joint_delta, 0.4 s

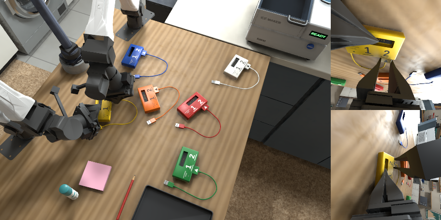R joints 16 -18 171 -13 43 56, 202 -105 904, 22 82 -52, 25 47 85, 0. L joints 65 29 90 63 108 97, 234 -45 899, 26 17 -95, -53 85 1, 25. Camera 622 -347 1680, -25 41 -88, 84 55 2

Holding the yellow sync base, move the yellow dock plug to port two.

L502500500500510511495
